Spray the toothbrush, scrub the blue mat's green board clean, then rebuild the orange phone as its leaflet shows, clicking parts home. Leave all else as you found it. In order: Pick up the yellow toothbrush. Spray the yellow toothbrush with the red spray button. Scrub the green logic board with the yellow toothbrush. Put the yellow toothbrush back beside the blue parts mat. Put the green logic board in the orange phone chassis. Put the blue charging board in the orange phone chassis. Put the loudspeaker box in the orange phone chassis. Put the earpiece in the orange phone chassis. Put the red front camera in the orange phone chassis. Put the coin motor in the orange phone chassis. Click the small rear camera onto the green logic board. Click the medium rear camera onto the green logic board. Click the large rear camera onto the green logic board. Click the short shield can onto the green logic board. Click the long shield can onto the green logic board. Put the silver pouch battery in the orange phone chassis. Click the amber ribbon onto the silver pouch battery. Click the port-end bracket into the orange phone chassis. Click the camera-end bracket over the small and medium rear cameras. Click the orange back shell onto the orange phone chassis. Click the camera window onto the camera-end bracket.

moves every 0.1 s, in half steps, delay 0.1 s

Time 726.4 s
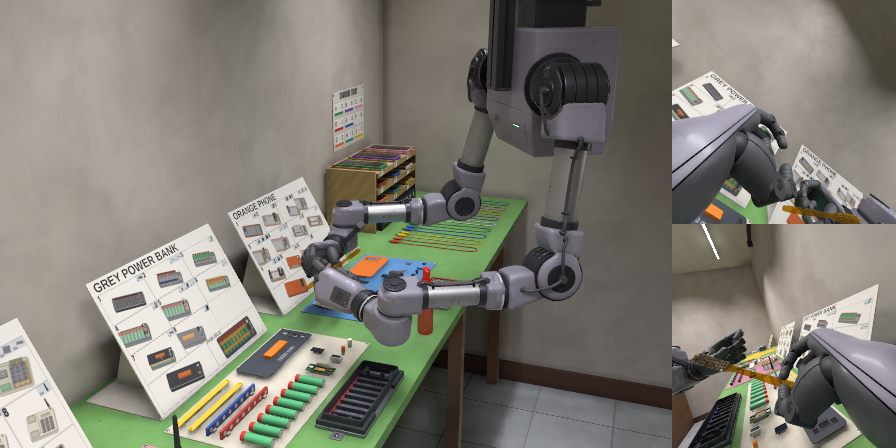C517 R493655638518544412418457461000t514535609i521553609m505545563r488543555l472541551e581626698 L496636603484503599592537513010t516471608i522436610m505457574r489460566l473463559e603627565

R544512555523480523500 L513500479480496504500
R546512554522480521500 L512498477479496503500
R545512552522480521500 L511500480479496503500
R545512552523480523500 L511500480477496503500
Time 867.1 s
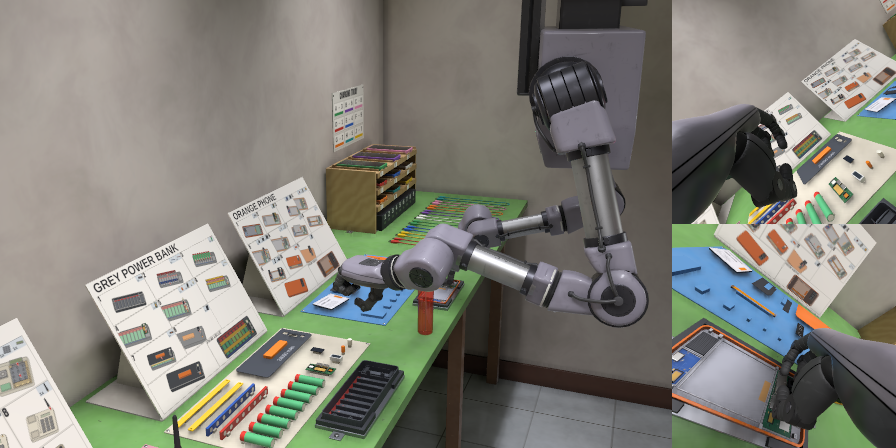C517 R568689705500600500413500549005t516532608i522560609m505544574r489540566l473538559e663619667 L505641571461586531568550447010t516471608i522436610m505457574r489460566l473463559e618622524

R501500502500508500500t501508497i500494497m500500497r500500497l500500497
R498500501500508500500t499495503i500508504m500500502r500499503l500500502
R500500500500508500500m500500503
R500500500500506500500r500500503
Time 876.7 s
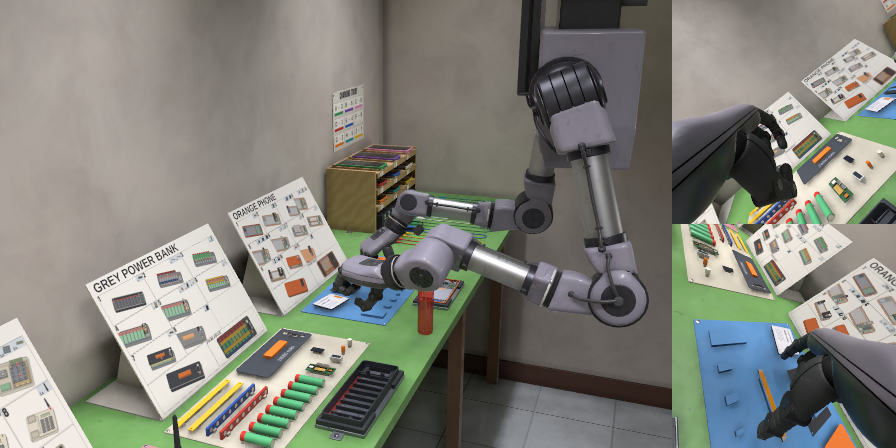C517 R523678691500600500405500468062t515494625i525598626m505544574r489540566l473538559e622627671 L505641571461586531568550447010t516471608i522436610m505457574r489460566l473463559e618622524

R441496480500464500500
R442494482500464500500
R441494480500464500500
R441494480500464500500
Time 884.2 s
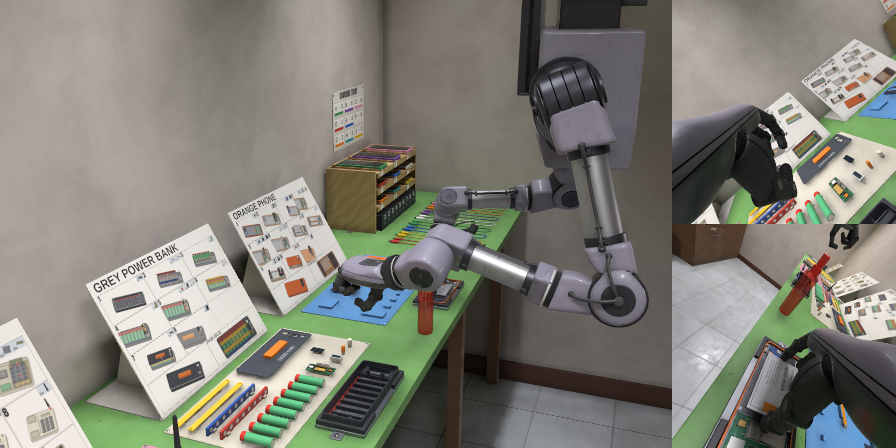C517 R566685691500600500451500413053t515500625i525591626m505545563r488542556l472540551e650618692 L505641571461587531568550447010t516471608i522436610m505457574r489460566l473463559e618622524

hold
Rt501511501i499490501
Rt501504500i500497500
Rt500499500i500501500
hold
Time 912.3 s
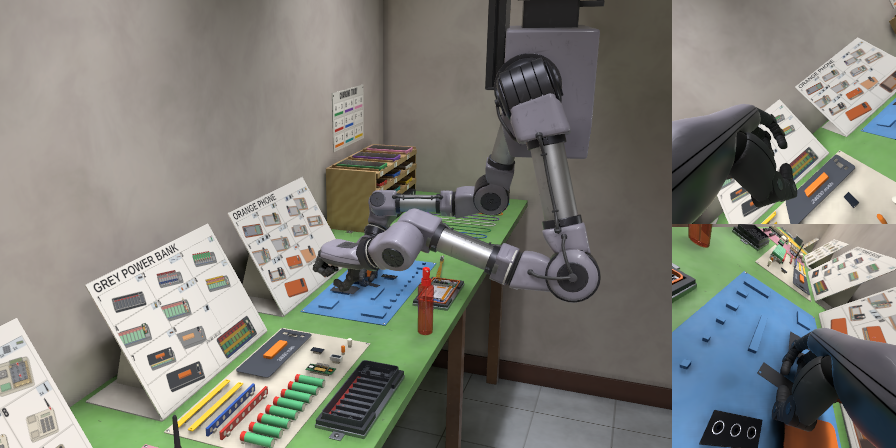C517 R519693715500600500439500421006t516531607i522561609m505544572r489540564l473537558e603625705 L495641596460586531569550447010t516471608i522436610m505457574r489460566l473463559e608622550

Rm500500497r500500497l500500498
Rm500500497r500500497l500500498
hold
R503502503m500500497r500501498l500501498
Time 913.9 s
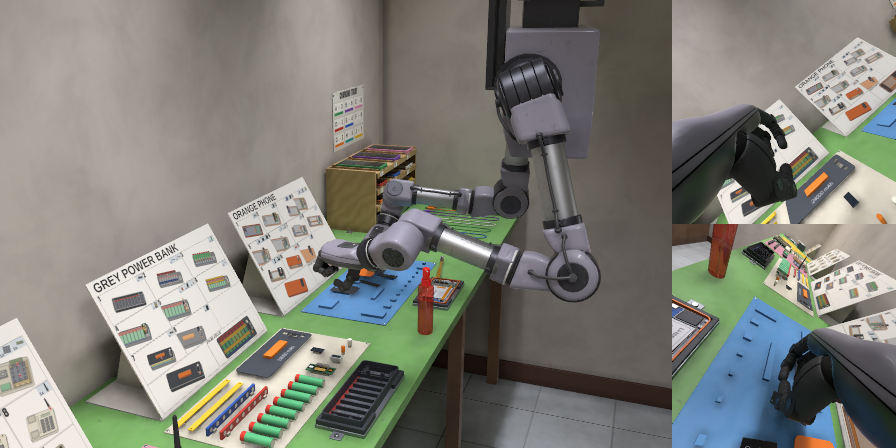C517 R528682708500600500440500420000t515539608i521553610m505543574r489540566l473538559e615626702 L495641596460587531569550447010t516471608i522436610m505457574r489460566l473463559e608622550

R470498522500506500500t500489501i501511500
R456514535500508500500t500490501i501509500
R461524530t500494500
R478524519500502500500
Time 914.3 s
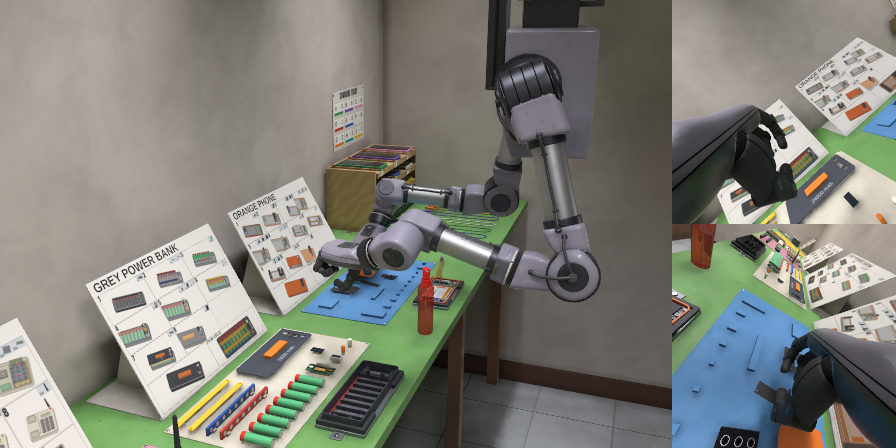C517 R521683714500600500437500422013t516527609i523565610m505543574r489540566l473538559e609626705 L495641596460586531569550447010t516471608i522436610m505457574r489460566l473463559e608622550

R492520506500502500500i500501500
R498514501
R500506500
hold
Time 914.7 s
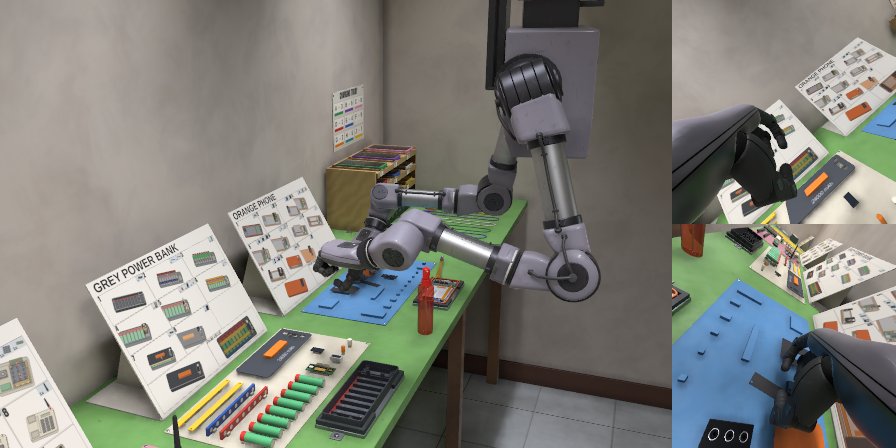C517 R519687715500600500436500423015t516526609i523567610m505543574r489540566l473538559e605625706 L495641596460586531569550447010t516471608i522436610m505457574r489460566l473463559e608622550

hold
hold
R502514504t500501500i500499500
R502526505500498500500t500504499i500497499m500500499r500500499l500500499
R502526505t500502500i500499500m500501500r500499500l500500501
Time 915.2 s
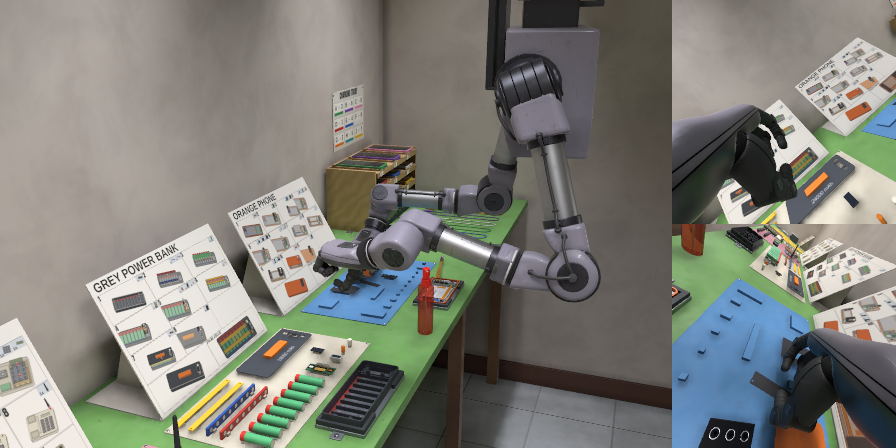C517 R519688715500600500436500423014t516526609i523567610m505543574r489540566l473538559e605625706 L495641596460587531569550447010t516471608i522436610m505457574r489460566l473463559e608622550

R502520504t500502499i500498499m500500499r500500499l500500499
R501512502t500499500i500500501m500500501r500500501l500500501
R500506500
hold
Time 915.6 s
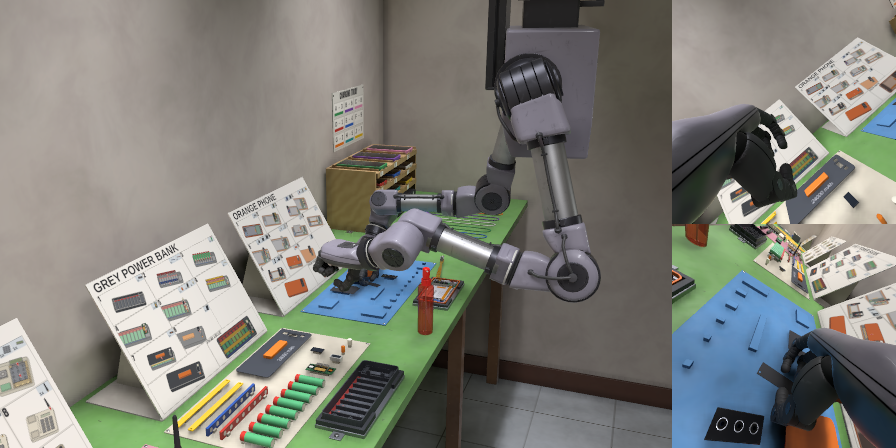C517 R520693716500600500437500422011t516528608i522565609m505544574r489540566l473538559e604625706 L495641596460587531569550447010t516471608i522436610m505457574r489460566l473463559e608622550

hold
Ri500502501
Rt500499501
hold
Ri500502501
Ri500503501
R501504502t499499501
R503504503
hold
Rt499498501
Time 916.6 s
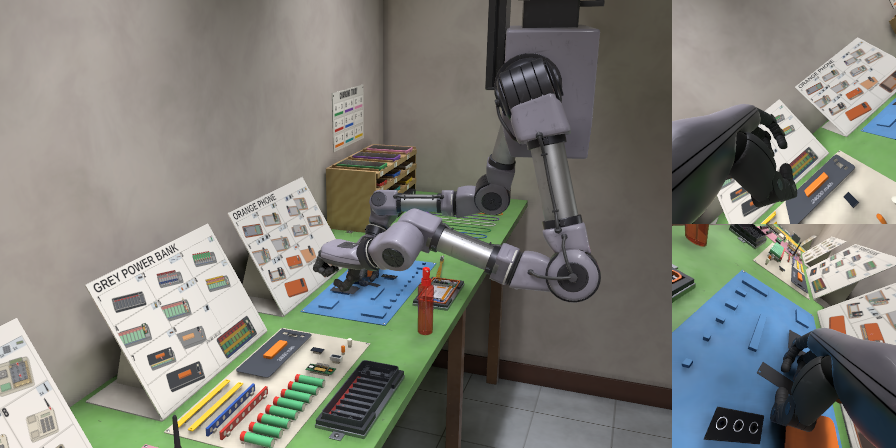C517 R519693716500600500437500422011t516528608i523566609m505544575r489540567l473538560e604625706 L495641596460587531569550447010t516471608i522436610m505457574r489460566l473463559e608622550

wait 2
Rt500502501i500497501
R501502502t500504500i500496500
Ri500495500
R502502499i500495500
Rt500502500i500495500
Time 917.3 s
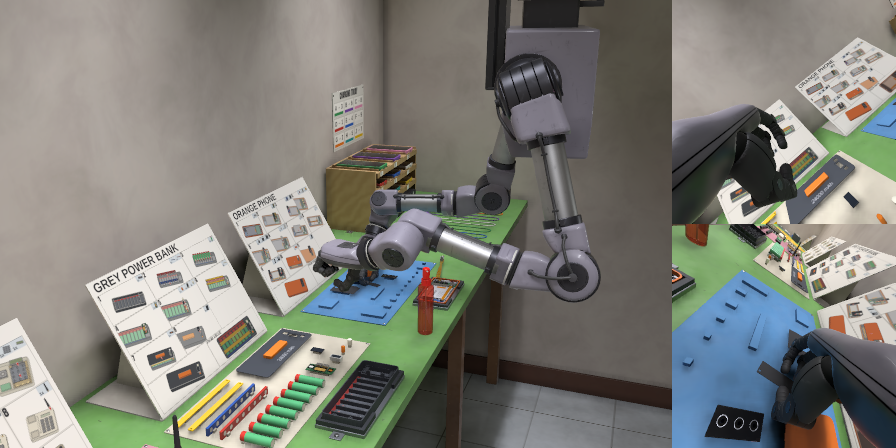C517 R520693717500600500437500422007t516531608i522563609m505544575r489540567l473538560e604625706 L495641596460587531569550447010t516471608i522436610m505457574r489460566l473463559e608622550

R502502499t500499500i500498500
Rt500500499i500498499m500500499r500500499l500500499
Rt501502499i500497498m500500497r500500497l500500497
hold
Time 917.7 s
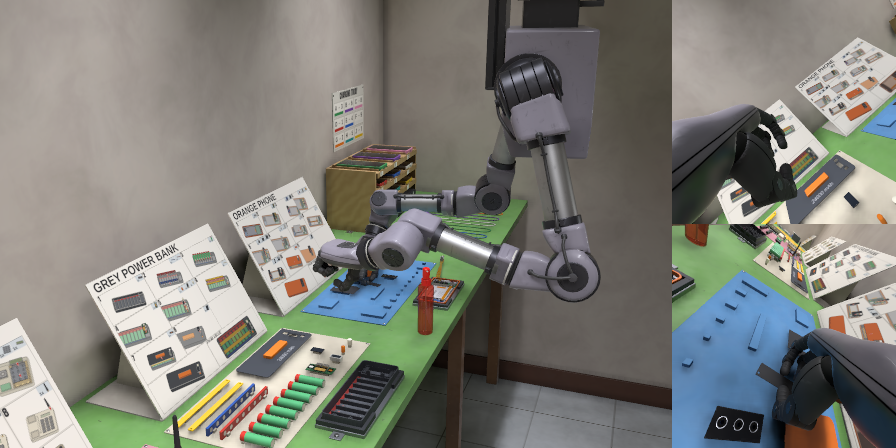C517 R520693716500600500437500422006t515531608i522560609m505544575r489540566l473538560e604625706 L495641596460586531569550447010t516471608i522436610m505457574r489460566l473463559e608622550

Rt501504499i500496499m500500497r500500497l500500497
Rm500500497r500500497l500500498
Rm500500497r500500497l500500498
Rm500500497r500500497l500500498
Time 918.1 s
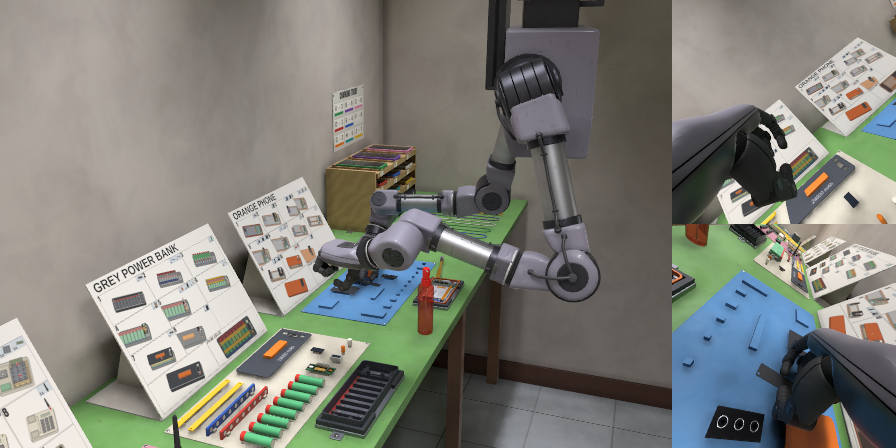C517 R520693716500600500437500422005t516532608i522560610m505544570r489540562l473538556e604625706 L495641596460586531569550447010t516471608i522436610m505457574r489460566l473463559e608622550

hold
R500500500i500496498m500500497r500501498l500501498
R500496500
R500492500
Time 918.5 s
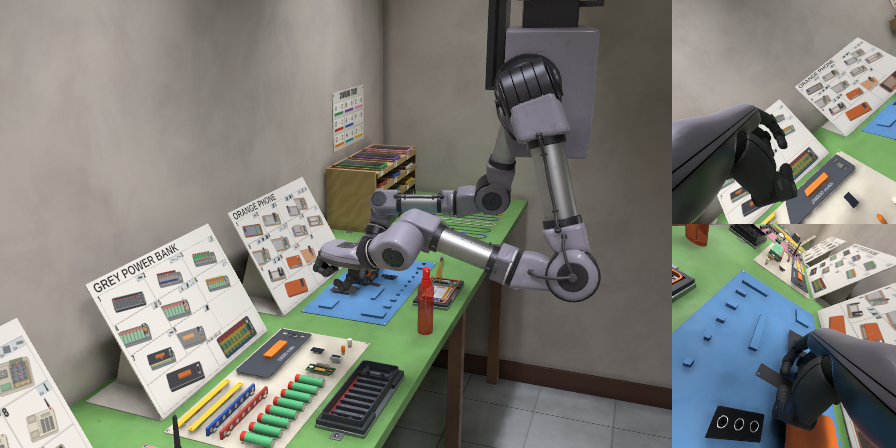C517 R520692716500600500437500422003t516533607i522558609m505544567r489540559l473538554e604625706 L495641596460586531569550447010t516471608i522436610m505457574r489460566l473463559e608622550

R500488500t500502500i500498500m500501498r500501499l500501499
R500486500t499500502i500499502m500500509r500499507l500499507
Rt499502502i500497502
Rt500503501i500497501
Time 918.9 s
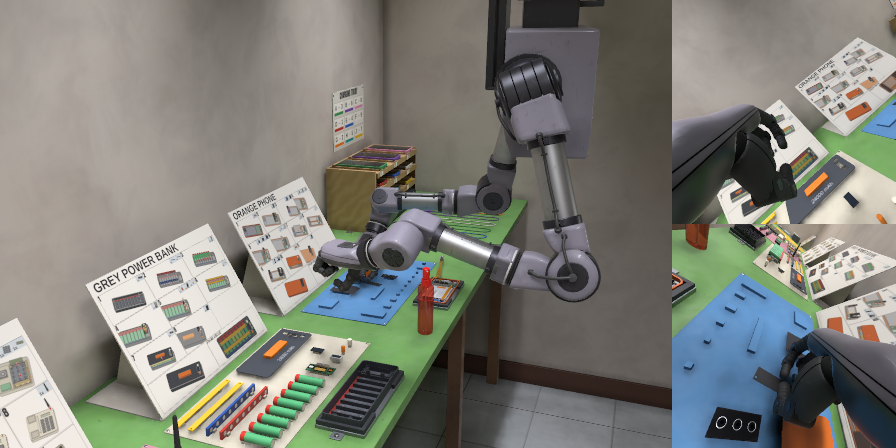C517 R520690716500600500437500422000t516536607i522555608m505544567r488541560l473538554e605625707 L495641596460587531569550447010t516471608i522436610m505457574r489460566l473463559e608622550

Rt500505500i500495500m500500502r500500502l500500501
Rt500498500i500505500
R498500501498504496500t500493500i501509500
R499500503495508494500t500489500i501512500
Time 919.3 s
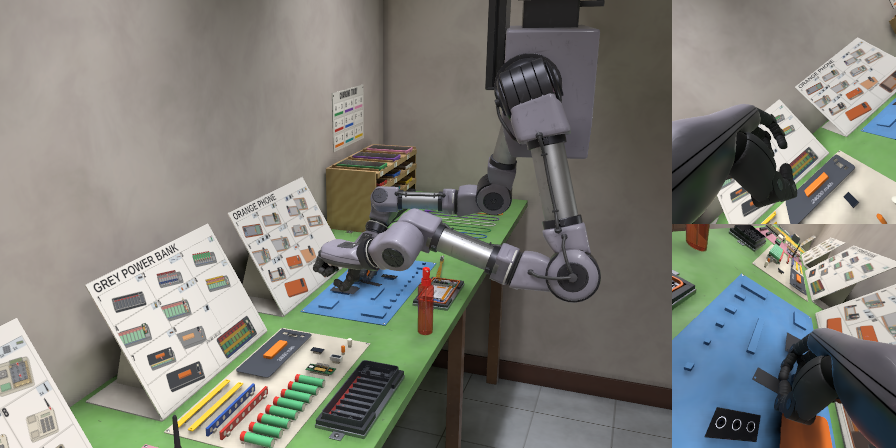C517 R520690716500600500437500422000t516538609i521552610m505544574r489540566l473538559e605625707 L495641596460587531569550447010t516471608i522436610m505457574r489460566l473463559e608622550

R497502503494510492500i501509500
R498502505493512490500
R498502501494510492500
R500502500498506495500
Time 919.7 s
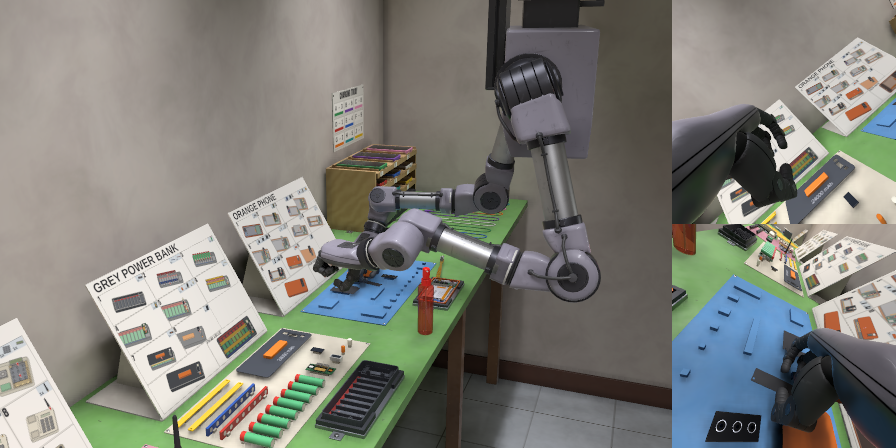C517 R520690717506600496432501427011t516528608i523565610m505543574r489540566l473538559e603624708 L495641596460587531569550447010t516471608i522436610m505457574r489460566l473463559e608622550

hold
R500500500
hold
hold
R500506500
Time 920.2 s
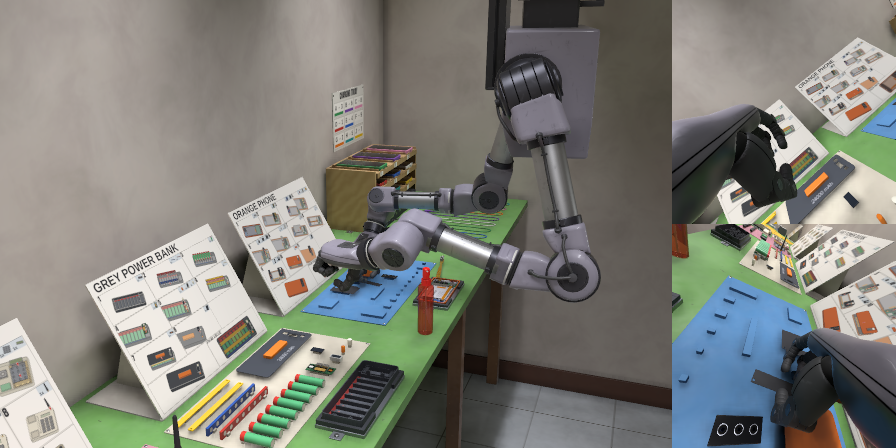C517 R520690717508599494430502429012t516528609i523566610m505543574r489540566l473538559e602624708 L495641596460587531569550447010t516471608i522436610m505457574r489460566l473463559e608622550

R500512500
R500512500499502498500
R498508501
R500506500500500500500
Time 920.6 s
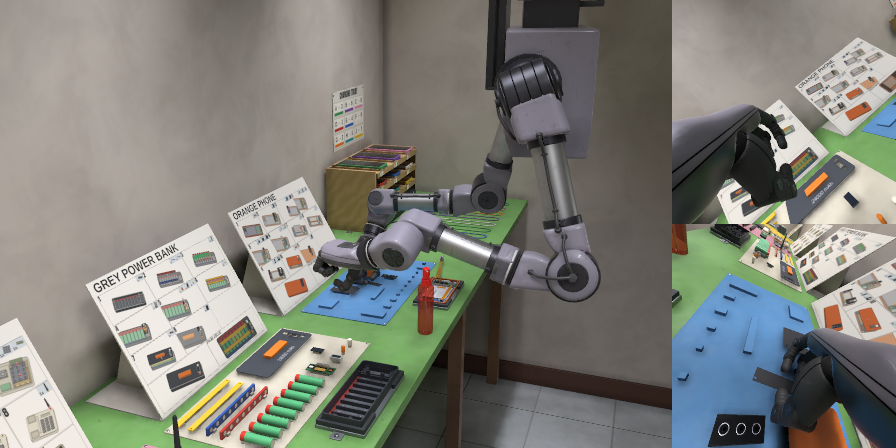C517 R520692717509599494429502429012t516528609i523566610m505543574r489540566l473538559e601624707 L495641596460587531569550447010t516471608i522436610m505457574r489460566l473463559e608622550

R500504500
hold
R502504499
Ri500500501
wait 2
R504504498502500504500t499500500
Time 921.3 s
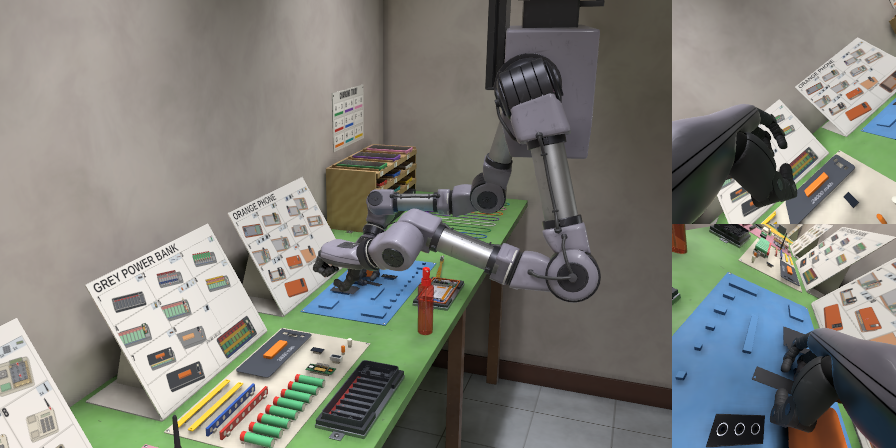C517 R519693717509599494429502429012t516527608i523565609m505543574r489540566l473538559e601624707 L495641596460587531569550447010t516471608i522436610m505457574r489460566l473463559e608622550

R504504498506500508500
R504504498
Ri500501501
hold
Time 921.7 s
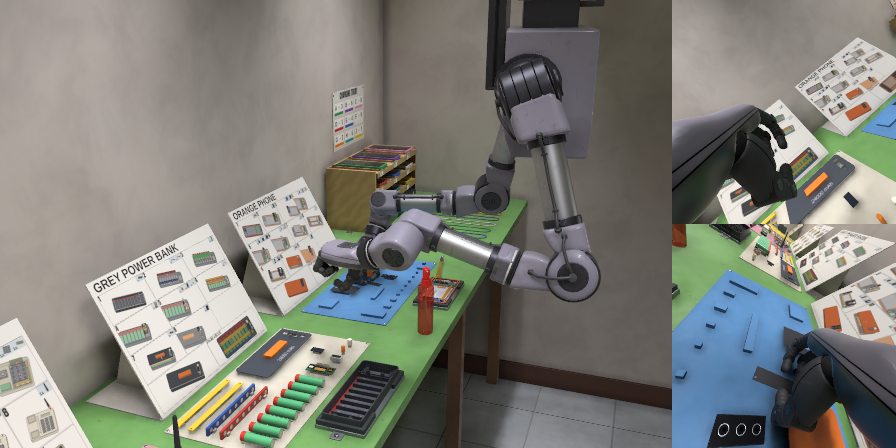C517 R519693717505600497429501429012t515527608i523565609m505543574r489540566l473538559e603625707 L495641596460587531569550447010t516471608i522436610m505457574r489460566l473463559e608622550

hold
Rt500501501i500499501
Rt500505500i499496500
hold
Ri499495500
Ri499495500
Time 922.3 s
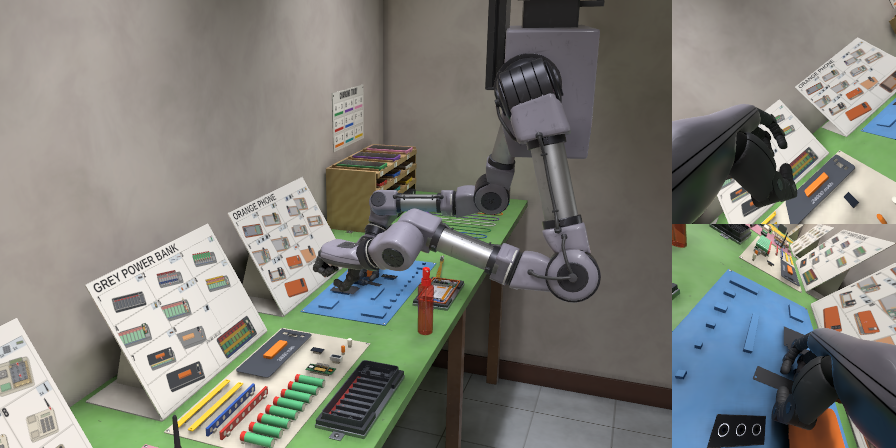C517 R519693717505600497429501429007t515531608i522562609m505543574r489540566l473538559e603625706 L495641596460586531569550447010t516471608i522436610m505457574r489460566l473463559e608622550

Rt500502500
Rt500498500i500500501
Rt501501499i500498499m500500499
Rt501503498i500496497m500500497r500500497l500500497
Rt501505499i500495498
